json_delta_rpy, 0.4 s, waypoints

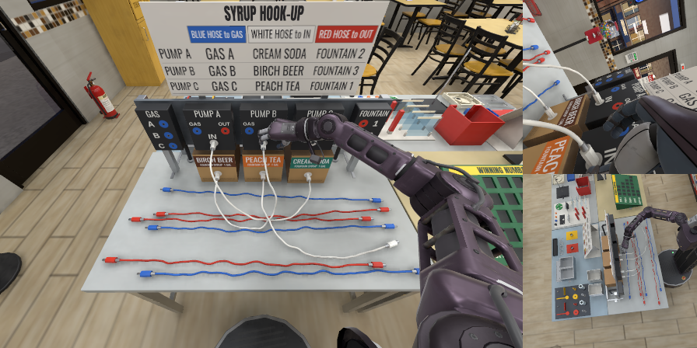R 606 -116 255, 52 21 -83, 18 92 35, 44, tips 13 11 105, 20 67 105, 5 67 105, -8 34 55, -18 33 50. Base. Head -9 49. Camera 130 -14 661, 65 -10 -75, -15 -99 0

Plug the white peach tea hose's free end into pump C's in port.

{"arm": {"position": {"x": -75.9, "y": -67.6, "z": -10.8}, "rotation": {"roll": 6.9, "pitch": -23.7, "yaw": -16.0}, "thumb": {"thumb_x": 0.1, "thumb_y": 0.1, "thumb_z": 0.0}, "index": {"index_x": 0.4, "index_y": 0.3, "index_z": 0.1}, "middle": {"middle_x": 0.0, "middle_y": -0.1, "middle_z": 0.0}, "ring": {"ring_x": -0.1, "ring_y": -0.1, "ring_z": -0.5}, "little": {"little_x": 0.2, "little_y": 0.1, "little_z": 0.0}}, "base": {"forward": 0.1, "left": -0.1, "turn_left": 0.0}, "head": {"pan": 0.0, "tilt": -0.1}}
